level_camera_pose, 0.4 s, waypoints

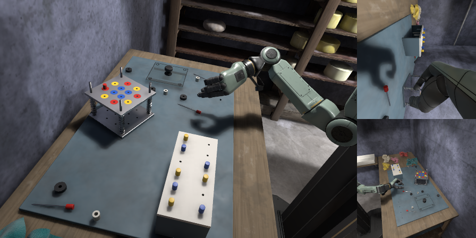R 155 496 734, -78 58 25, -40 -15 -91, 10, tips 20 36 149, 21 76 150, 8 53 89, -14 48 80. Base. Camera 1493, 8 66 75, 99 -12 0
R539624434422558525460485409010t500500500i500500500m500500500r500500500 B500500500

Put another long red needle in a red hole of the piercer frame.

R540628433419553526463488408009i500501500m500500499r500500499
